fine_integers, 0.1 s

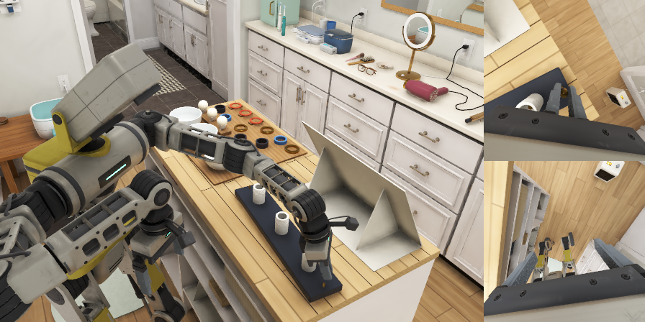R 360 -161 211, 0 0 -100, 0 -100 0, 110. L 656 97 85, 30 6 -95, 18 -98 0, 15. Base. Camera 772 -632 881, -36 75 -55, 90 44 0
35958,-16096,21094,31416,-10,12,11000,65642,9698,8508,-30581,-2784,-4834,1491,0,0,0

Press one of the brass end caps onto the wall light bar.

35948,-16106,21094,31422,-13,8,11000,65642,9739,8424,-30618,-2808,-4821,704,1,-3,-3
